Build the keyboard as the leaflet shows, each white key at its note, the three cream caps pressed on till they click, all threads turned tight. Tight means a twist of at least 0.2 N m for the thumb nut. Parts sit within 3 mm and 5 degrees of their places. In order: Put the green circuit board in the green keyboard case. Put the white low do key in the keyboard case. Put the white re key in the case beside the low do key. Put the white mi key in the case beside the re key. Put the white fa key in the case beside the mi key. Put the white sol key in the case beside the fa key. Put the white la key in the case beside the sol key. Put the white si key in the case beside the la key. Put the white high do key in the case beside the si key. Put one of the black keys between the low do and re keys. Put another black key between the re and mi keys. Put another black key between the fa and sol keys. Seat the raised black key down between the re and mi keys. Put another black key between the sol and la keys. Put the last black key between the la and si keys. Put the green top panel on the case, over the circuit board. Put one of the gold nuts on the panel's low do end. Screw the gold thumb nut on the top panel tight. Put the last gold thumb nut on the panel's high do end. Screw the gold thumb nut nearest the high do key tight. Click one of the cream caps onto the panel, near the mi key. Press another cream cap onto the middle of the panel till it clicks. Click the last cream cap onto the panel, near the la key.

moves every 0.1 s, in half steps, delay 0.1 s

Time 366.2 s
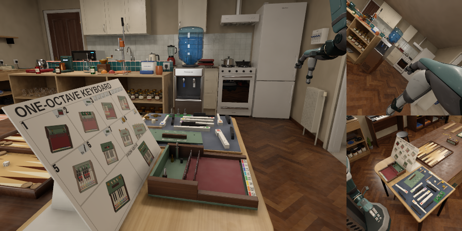C516 R642520479499588548506452588096t515488623i521606624m504606625e645404457

hold
B499500497
B498500489
B495500477
B493500464
R502500499 B490500453
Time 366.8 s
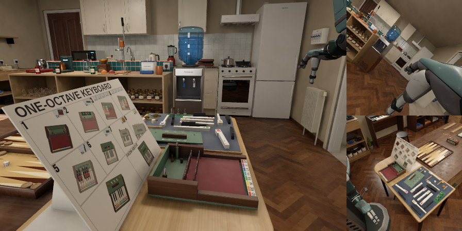C516 R647520479501588548509452587096t515488623i521606624m504606625e649404457

B488501443
R502500499 B487501435
B486501429
B484501425
B483501420
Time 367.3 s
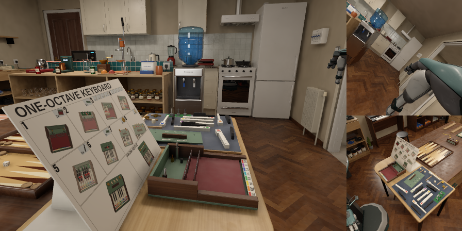C516 R677520475512588547529452583096t515488623i521606624m504606625e671404454

B483501418
R502500499 B483501418
R500500500500500500500 B483501420
B484501423
B485501429
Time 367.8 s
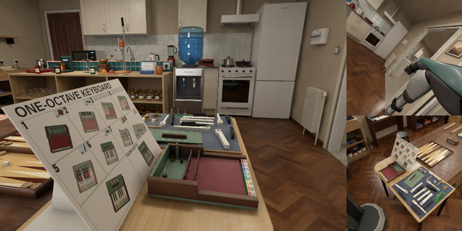C516 R712520460525588541551452571096t515488623i521606624m504606625e701404442

B487501437
B489501446
B491501455
B493501466
R498500501 B495500478
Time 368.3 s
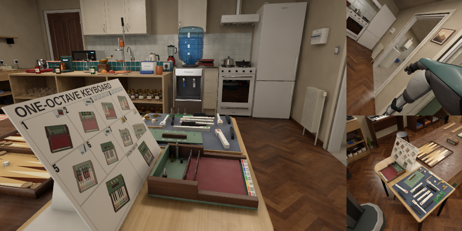C516 R734520444532588535565452559096t515488623i521606624m504606625e720404427

B498500489
R499500502 B505500498
B519500501
B535500501
B548500500
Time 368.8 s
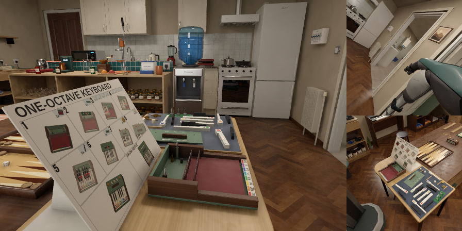C516 R735520446533588535566452557096t515488623i521606624m504606625e722404427

B555500501
B559500501
B557500501
B551500501
B540500501
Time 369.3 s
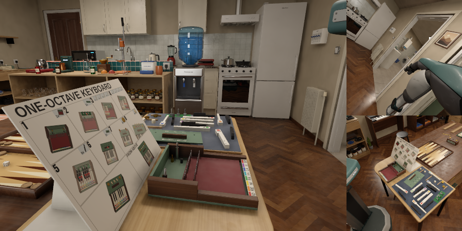C516 R725520473533588535566452558096t515488623i521606624m504606625e713404453

B525500500
B510500501
B503500507
B503500518
B507500531
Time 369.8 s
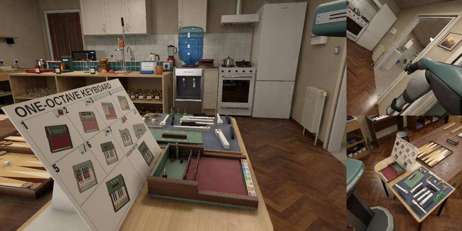C516 R721520482533588535566452558096t515488623i521606624m504606625e708404464

B510501542
R496500501 B512501551
B513501560
R498500501500500500500 B515501567
B517502574
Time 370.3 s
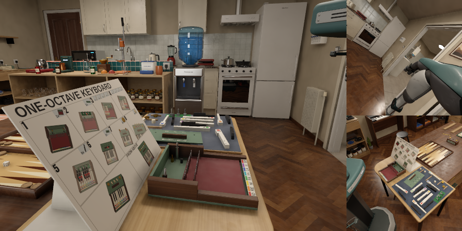C516 R702520497526588540554452569096t515488623i521606624m504606625e695404476

B519502578
B519502580
B519502580
B519502580
B519502579
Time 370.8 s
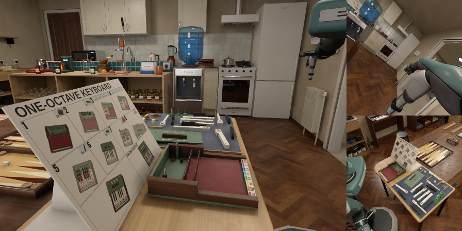C516 R666520514513588546532452582096t515488623i521606624m504606625e666404492

B518502575
B516501570
B515501562
B513501555
B511501546
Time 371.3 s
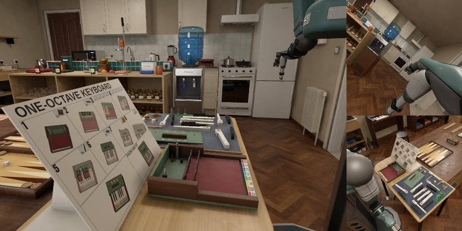C516 R632520520501588548510452587096t515488623i521606624m504606625e637404498

R500500500 B508501536
B505501525
R502498499 B502501513
hold
R502500499
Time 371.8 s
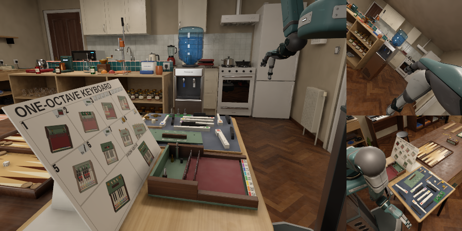C516 R620520520497588548502452588096t515488623i521606624m504606625e624404499

hold
hold
R498500501 B500500500
R484500501498494499500
R461498501495488497500
R424494503493476496500
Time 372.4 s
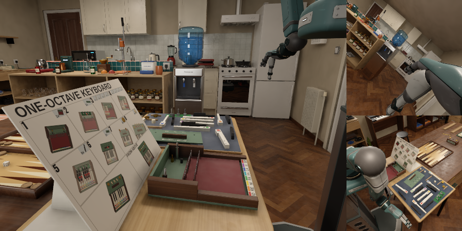C516 R619520520496588547501453588096t515488623i521606624m504606625e623403499

R392492502490466493500
R372490495487458489500
R363488486487456489500
R361484467487456489500
R365480451488454487500
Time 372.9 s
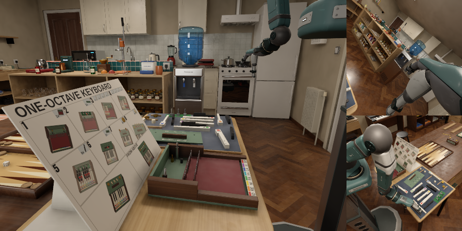C516 R592518519491593537471462588096t515488623i521606624m504606625e605393490

R367478436488454487500
R371476427490454486500
R376474417490454486500
R382472409492454486500
R393472402492456486500
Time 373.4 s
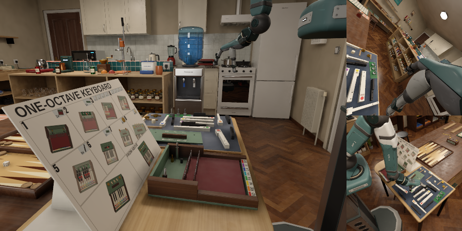C516 R560513504491597524434476571096t515488623i521606624m504606625e589380470

R404472399492458486500
R419472399494460487500
R431472397497462488500
R440472401497464488500
R446474407497468488500
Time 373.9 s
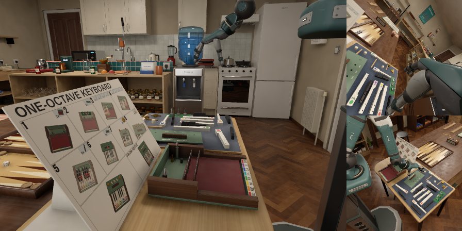C516 R538506479496599517410489543096t515488623i521606624m504606625e585371450

R459480429498476492500
R473490451498484494500
R485494475
R493498490
hold
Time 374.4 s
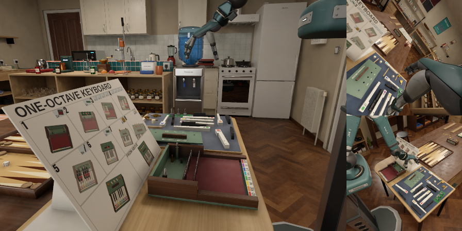C516 R529502464500599515403496525096t515488623i521606624m504606625e586368440

hold
R499500498500500500500
hold
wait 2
R500506500
R500514500e500514500
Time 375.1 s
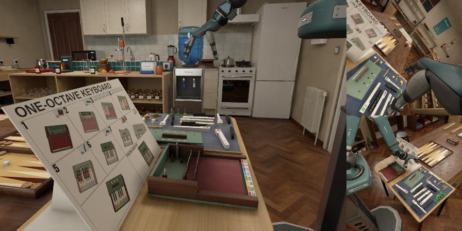C516 R529502464499599514403496525096t515488623i521606624m504606625e586368440

R500526500e504526499
R500534500e506536498
R500542500e498542501
R500552500e491548505
R500552500e491548505
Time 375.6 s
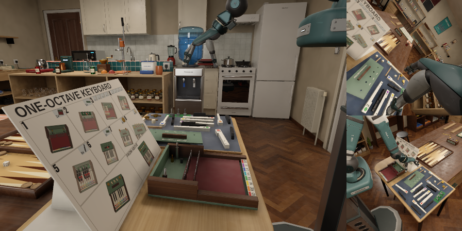C516 R529511464500599514403496525096t515488623i521606624m504606625e585375440

R500546500e496544501
R500542500e500542500
R500542500e500544500
R500544500e500544500
R500542500e502542499
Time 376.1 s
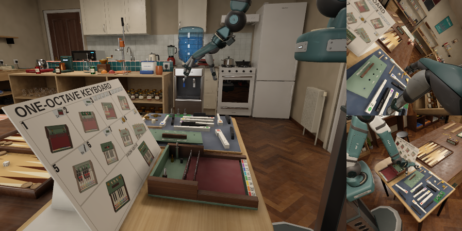C516 R529523464499599514403496525096t515488623i521606624m504606625e584387441

R502542499e502544499
R500544500e500544500
R500546500e498546501
R500542500e502542499
R500540500e502542499
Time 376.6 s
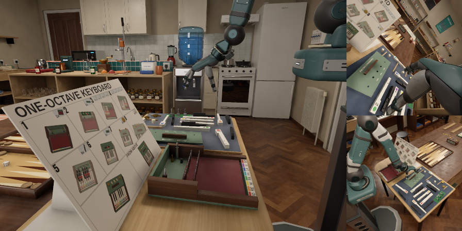C516 R529534464499599514403496525096t515488623i521606624m504606625e584398441

R500542500e500542500
R500542500e500542500
R500542500e502542499
R500544500e500544500
R500544500e500546500
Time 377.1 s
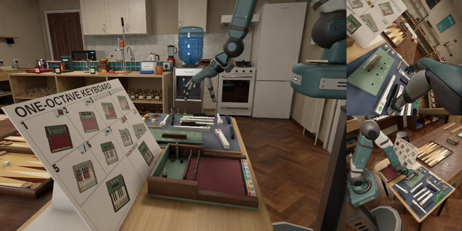C516 R529545464499599514403496525096t515488623i521606624m504606625e584409441

R500544500e500544500
R500542500e502542499
R500536500e508540498
R500526500e513532494
R500514500e509518495
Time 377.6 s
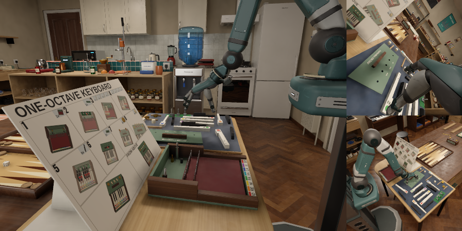C516 R529556464500599514403496525096t515488623i521606624m504606625e585421441

hold
hold
Rt500503501i500497501m500496500
Rt499511502i501498501m500483501
Rt498514502i501484504m500482501
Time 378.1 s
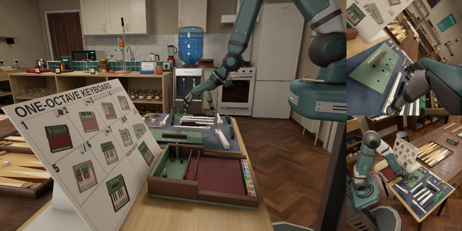C516 R529557464499599514403496525096t515489624i521604625m504604625e586423440

Rt499513501i502482504m498488503
Rt501514499i502481503m499482498
Rt501512499i501481501m500482497
Ri499482499m501483496
Ri499486499m501484495
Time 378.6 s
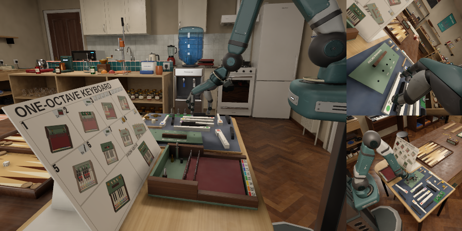C516 R529557464499599514403496525047t515511624i523573629m503574625e586423440

Rm501485494
Ri500499500m501486494
Ri500501500m501488495
Ri500500499m500489496
R501502502i500498499m500489495
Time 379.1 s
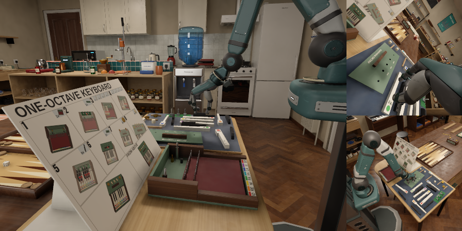C516 R529557464499599514403496525028t515514624i522562628m505552616e586423440

R499502511505494494500i499494498m500491496
R495504524511486487500i499491497
R489506547518472474500
R483508570525458464500i500494497
R479510585527446457500i500496497
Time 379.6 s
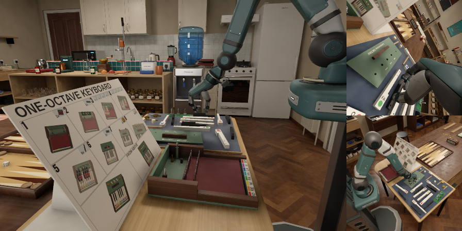C516 R528558471510597524401507511018t515514624i521552625m505542612e585424442

R477512594524440454500i500496497
R474514599520436455500i499495497
R473512601516434456500i499495496
R473512600511432459500i499495496
R470512598508430462500i500496496
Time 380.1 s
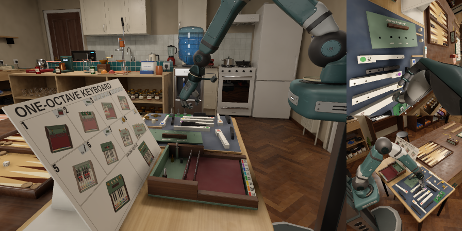C516 R521561496524582551419546463014t515514624i520544619m505541612e577433452

R468512597502430464500i500497496
R466512597498428465500i500497497
R463512596493428469500
R465512589490432474500
R471516571491444482500
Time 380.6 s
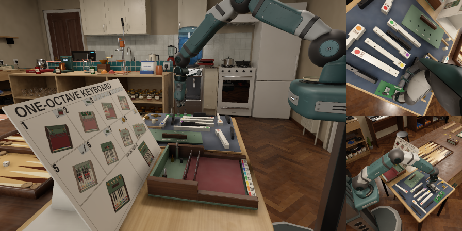C516 R512564521511578562474563426012t515514624i520540614m505541612e568451466

R478520548493462490500
R486518525496478495500
R495514510
hold
hold
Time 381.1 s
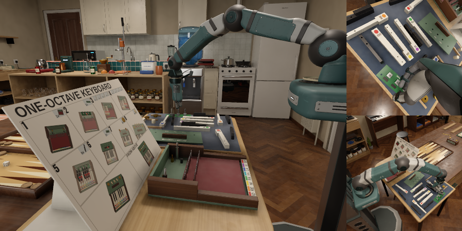C516 R508568530502580560498560420012t515514624i520539614m505541612e564466473

hold
R500500500
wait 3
R500506500t500499500
R499514498
R501524498
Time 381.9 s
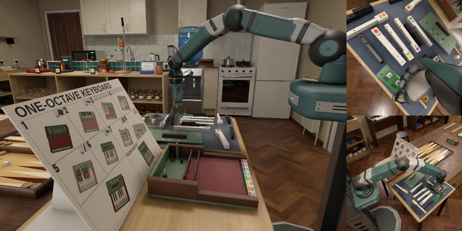C516 R508569530502580560497560420012t515513624i520539614m505541612e564466473

R501530498500502500500
R502530499
R501526502
R499516504
hold
